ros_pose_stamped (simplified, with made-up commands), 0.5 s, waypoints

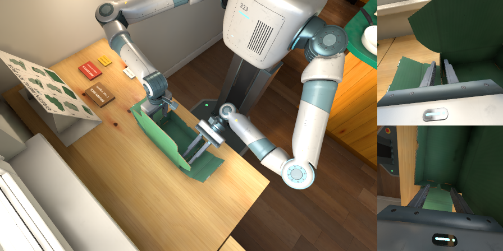R 512 -111 86, -1 0 -100, 100 1 -1, 69. L 546 110 73, 85 -4 -52, -4 -100 1, 28. Base. Camera 832 271 983, -39 -26 -88, -68 73 9
right_pose: {position: {x: 0.5119, y: -0.1112, z: 0.0861}, orientation: {x: -0.704, y: -0.710, z: 0.002, w: 0.004}}
right_gripper: {position: 0.0694}
left_pose: {position: {x: 0.5461, y: 0.1103, z: 0.0734}, orientation: {x: 0.871, y: -0.015, z: 0.491, w: 0.013}}
left_gripper: {position: 0.0278}
base: {forward: 0.0000, left: 0.0000, turn_left: 0.000}

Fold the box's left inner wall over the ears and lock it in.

right_pose: {position: {x: 0.5102, y: -0.1111, z: 0.0774}, orientation: {x: -0.703, y: -0.711, z: 0.004, w: 0.006}}
right_gripper: {position: 0.0701}
left_pose: {position: {x: 0.5548, y: 0.2076, z: 0.1427}, orientation: {x: 0.875, y: 0.055, z: 0.457, w: 0.149}}
base: {forward: -0.0001, left: 0.0000, turn_left: 0.000}
